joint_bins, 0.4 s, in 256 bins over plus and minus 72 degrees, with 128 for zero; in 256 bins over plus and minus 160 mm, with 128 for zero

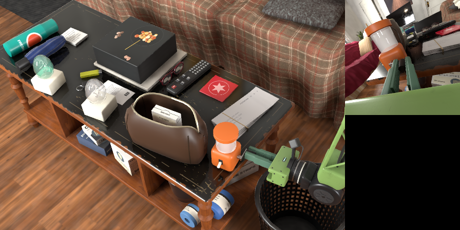R joints 3 70 103 -6 -84 -170, 1065 -21 44, 100 6 0, 6 -98 -17, 15. Torso joints 377. Camera 717 704 1074, 44 -53 -73, -83 -56 -9

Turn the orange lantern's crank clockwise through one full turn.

128 128 128 128 129 137 34 128
